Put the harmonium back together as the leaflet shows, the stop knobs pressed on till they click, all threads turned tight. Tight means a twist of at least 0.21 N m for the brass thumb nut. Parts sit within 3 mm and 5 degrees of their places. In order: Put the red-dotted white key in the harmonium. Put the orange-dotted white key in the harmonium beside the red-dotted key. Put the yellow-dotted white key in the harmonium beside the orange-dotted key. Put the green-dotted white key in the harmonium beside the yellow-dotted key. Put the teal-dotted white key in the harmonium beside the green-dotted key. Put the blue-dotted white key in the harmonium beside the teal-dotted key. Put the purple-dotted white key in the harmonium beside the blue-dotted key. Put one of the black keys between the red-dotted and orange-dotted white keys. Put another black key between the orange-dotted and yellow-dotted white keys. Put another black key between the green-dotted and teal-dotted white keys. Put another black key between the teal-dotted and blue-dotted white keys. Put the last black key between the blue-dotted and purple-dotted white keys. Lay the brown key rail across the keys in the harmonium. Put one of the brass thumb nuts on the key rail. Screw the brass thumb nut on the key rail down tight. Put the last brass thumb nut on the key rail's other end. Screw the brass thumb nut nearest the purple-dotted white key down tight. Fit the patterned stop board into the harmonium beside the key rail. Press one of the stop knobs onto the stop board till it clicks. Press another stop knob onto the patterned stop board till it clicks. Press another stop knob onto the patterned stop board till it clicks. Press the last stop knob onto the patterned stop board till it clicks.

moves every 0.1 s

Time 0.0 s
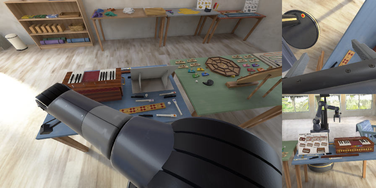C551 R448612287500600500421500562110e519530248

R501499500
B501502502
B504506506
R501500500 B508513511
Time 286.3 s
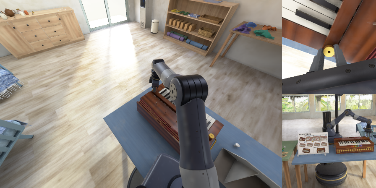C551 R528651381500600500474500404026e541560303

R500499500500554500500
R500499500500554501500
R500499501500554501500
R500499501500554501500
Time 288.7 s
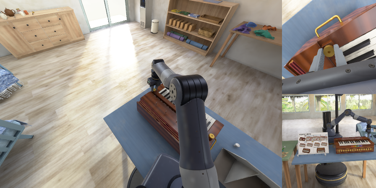C551 R528651381500600500591500542028e541560303

hold
R500499499500500500500
R500500499500496500500
R500499499500478500500
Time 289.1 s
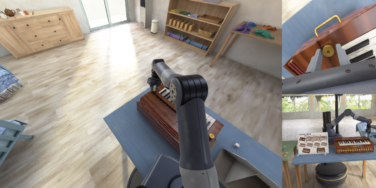C551 R528651381500600500590500544036e541561303

R500499499500459500500
R500499498500450500500
R500499498500448500500
R500499499501448500500
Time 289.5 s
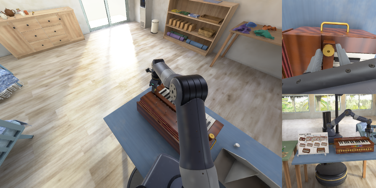C551 R528651381500600500541500591036e541561303

R500499499501448500500
R500499499500448500500
R501499499500448500500
R501499499500448500500
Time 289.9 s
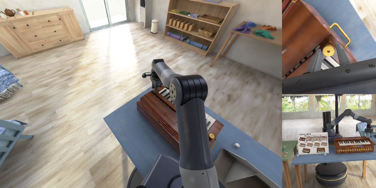C551 R528651381499600500465500594036e541561303

R500499499501447500500
R500499499501447500500
R500499499500448499500
R501499499500448499500
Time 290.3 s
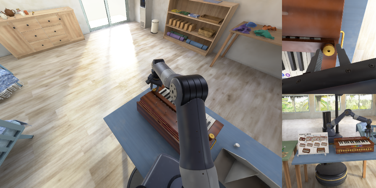C551 R528651381500600500409500541036e541561303

R500499498500449500500
R500499498500448500500
R500499499500447500500
R500499499500449500500
